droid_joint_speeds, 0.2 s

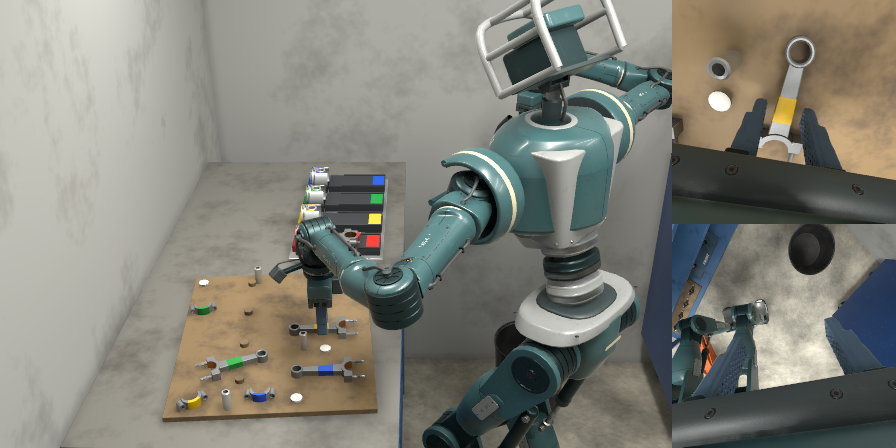R joints 107 92 -87 130 102 -105 40, 292 -370 183, 0 -1 -100, 0 -100 1, 80. L joints 108 109 -118 129 79 -85 68, 257 432 36, 0 0 -100, 72 -70 0, 35. Torso joints 391. Base. Camera -772 1359 1025, 63 -60 -48, -70 -71 -4

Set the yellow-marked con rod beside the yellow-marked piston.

[0.00, 0.00, 0.00, 0.00, 0.00, 0.00, 0.00, 0.27, -0.05, -0.03, -0.07, -0.02, -0.06, 0.11, 0.02, 0.68, 0.000, 0.000, 0.000, 0.00]
